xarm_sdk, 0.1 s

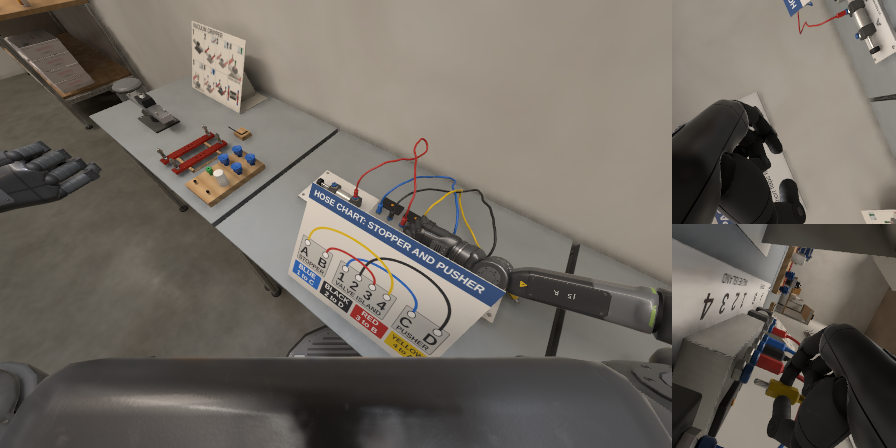R 426 -237 105, 95 -1 -31, 3 100 4, 3, tips 17 33 107, 19 56 109, 7 45 63, -10 43 55, -22 42 50. L 371 450 368, 96 -2 -27, 0 100 -5, 16, tips 17 -26 106, 17 -69 108, 6 -44 74, -10 -40 66, -21 -39 60. Base. Head 0 56. Camera 66 1 640, 55 0 -83, 0 -100 0
right.set_servo_cartesian([426.1, -236.7, 104.8, 173.1, 71.9, 172.0])
right.set_gripper_position(24)
right.move_thumb(16.7, 32.9, 106.9)
right.move_index(19.0, 55.7, 108.9)
right.move_middle(6.6, 45.4, 62.6)
right.move_ring(-9.8, 43.2, 55.2)
right.move_little(-21.8, 42.3, 50.4)
left.set_servo_cartesian([371.4, 449.6, 368.2, -168.7, 73.8, -169.1])
left.set_gripper_position(139)
left.move_thumb(16.8, -25.5, 106.3)
left.move_index(17.0, -68.6, 107.7)
left.move_middle(6.3, -43.8, 74.0)
left.move_ring(-9.8, -40.4, 65.7)
left.move_little(-21.0, -39.4, 59.7)
base.move(0.0, 0.0, 0.0)
head.move(-0.1, 55.9)

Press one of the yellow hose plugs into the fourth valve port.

right.set_servo_cartesian([427.1, -237.2, 98.8, 168.4, 71.7, 167.5])
right.set_gripper_position(0)
right.move_thumb(16.7, 41.7, 100.8)
right.move_index(21.4, 40.8, 99.9)
right.move_middle(6.1, 45.3, 62.4)
right.move_ring(-9.9, 43.3, 54.9)
right.move_little(-21.6, 42.2, 50.5)
left.set_servo_cartesian([371.4, 449.7, 368.2, -168.8, 73.7, -169.3])
left.set_gripper_position(138)
left.move_thumb(17.1, -25.1, 106.1)
left.move_index(17.3, -68.9, 107.6)
left.move_middle(6.3, -43.8, 73.9)
left.move_ring(-9.9, -40.4, 65.5)
left.move_little(-21.7, -39.5, 59.4)
base.move(0.1, 0.1, 0.0)
head.move(-0.1, 55.8)
